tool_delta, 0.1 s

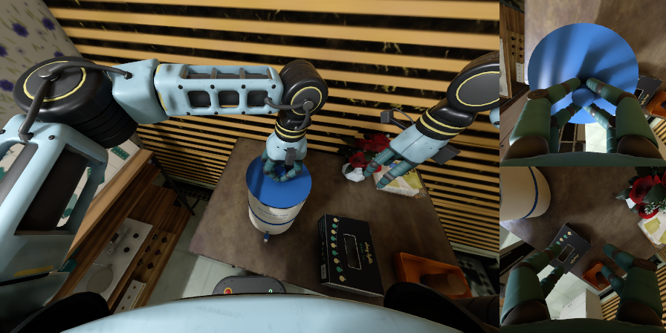R 334 336 239, -1 100 0, 89 1 46, 57, tips 19 -37 131, 19 36 131, -19 37 131, -19 -37 131. L 77 355 253, -1 100 -1, 100 1 3, 7, tips 18 13 130, 19 -11 130, -19 -7 130, -19 7 130. Base. Camera 641, 0 79 61, 100 0 0

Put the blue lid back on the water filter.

R495507500499499500501t500500500i500500500m500500500r500500500 L502506504499501500493t499488495i503522488m503510495r504488495 B500500500
